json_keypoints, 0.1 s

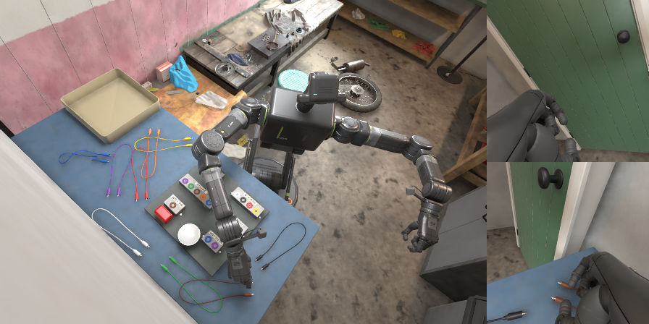R 710 -116 98, -7 39 -92, 98 18 0, 10, tips 17 29 106, 18 65 107, 6 43 75, -10 40 66, -22 39 60. L 538 435 189, 36 -21 -91, -93 0 -37, 11, tips 17 -29 106, 18 -65 108, 6 -43 74, -10 -40 66, -22 -39 60. Base. Camera 889 -251 1103, -53 4 -85, -14 98 13
{"right": {"points": [718.6, -162.8, 208.7, 695.4, -119.1, 98.4, 724.6, -113.8, 98.3], "thumb": [17.1, 29.3, 106.4], "index": [17.6, 64.6, 107.3], "middle": [6.3, 43.4, 74.6], "ring": [-10.0, 40.1, 66.5], "little": [-21.6, 39.3, 59.5]}, "left": {"points": [494.2, 460.0, 298.0, 523.6, 434.9, 183.3, 552.0, 434.9, 194.7], "thumb": [17.2, -28.8, 106.4], "index": [17.6, -65.4, 107.5], "middle": [6.2, -43.2, 74.4], "ring": [-10.1, -40.4, 66.2], "little": [-21.6, -39.1, 59.6]}, "base": [0.0, 0.0, 0.000]}

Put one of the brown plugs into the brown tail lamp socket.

{"right": {"points": [723.3, -168.4, 173.2, 700.5, -124.6, 62.8, 729.6, -119.4, 62.8], "thumb": [17.1, 29.1, 106.5], "index": [17.0, 64.7, 107.3], "middle": [6.2, 43.5, 75.1], "ring": [-10.1, 41.0, 66.1], "little": [-21.4, 39.3, 59.4]}, "left": {"points": [494.4, 460.0, 298.3, 523.7, 434.9, 183.7, 552.2, 434.9, 195.0], "thumb": [17.1, -28.4, 106.2], "index": [17.6, -65.5, 107.6], "middle": [6.2, -43.3, 74.5], "ring": [-10.2, -40.5, 66.5], "little": [-21.3, -39.2, 60.4]}, "base": [0.0, 0.1, 0.000]}
